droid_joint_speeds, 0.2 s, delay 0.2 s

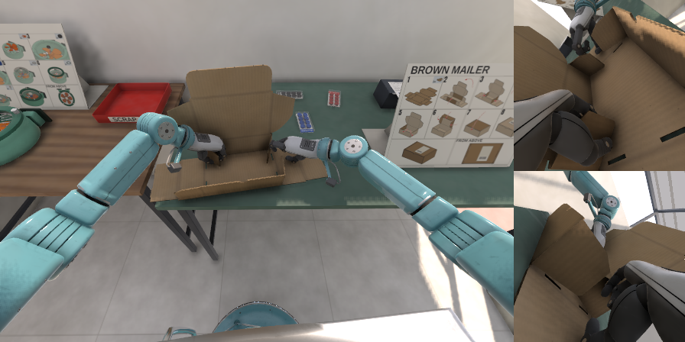R joints 42 35 -41 81 107 -36 -84, 593 -122 27, 46 41 -79, 22 81 55, 24, tips 16 20 107, 17 74 107, 6 44 75. L joints 55 21 -44 79 57 -65 -38, 597 96 16, 18 6 -98, -37 93 -1, 0, tips 17 -39 122, 22 -55 119, 4 -50 112. Torso joints 247. Base. Camera 163 -7 511, 60 -5 -79, -9 -100 0

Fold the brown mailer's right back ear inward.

[0.42, -0.48, 0.04, -0.93, 0.13, -0.55, -0.64, 0.75, 0.000, 0.000, 0.000, 0.000, 0.000, 0.000, 0.000, 0.000, 0.000, 0.00, 0.00, 0.00, 0.01, 0.00, 0.00, 0.01, 1.00, 0.000, 0.000, 0.000, 0.000, 0.000, 0.000, 0.000, 0.000, 0.000, 0.000, 0.000, 0.000, 0.00]
